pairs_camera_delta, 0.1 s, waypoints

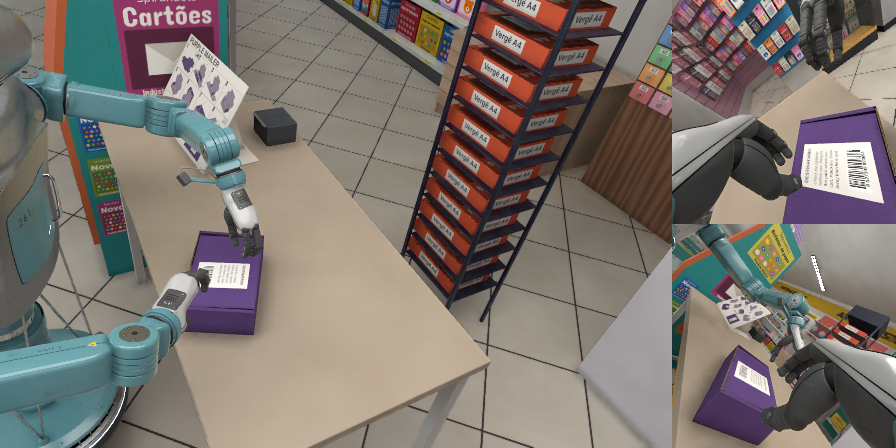R -267 146 909, 2 32 95, 27 -91 30, 50, tips 15 14 125, 21 79 125, 4 79 126. L -208 50 1073, -13 76 63, -68 -54 50, 25, tips 15 -27 124, 21 -67 125, 4 -67 126. Base. Camera 897, 13 -76 -64

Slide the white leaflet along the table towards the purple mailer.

R: position x=+0 y=+0 z=-1 grip=-1 thumb thumb_x=+0 thumb_y=+0 thumb_z=+0 index index_x=+0 index_y=+0 index_z=+0 middle middle_x=+0 middle_y=+0 middle_z=+0 | L: position x=+3 y=-54 z=+31 rotation rx=+1.4 ry=-7.2 rz=-3.3 grip=+1 thumb thumb_x=+0 thumb_y=+1 thumb_z=+0 index index_x=+0 index_y=+0 index_z=+0 middle middle_x=+0 middle_y=+0 middle_z=+0 | base forward=+0 left=+0 turn_left=+0.0
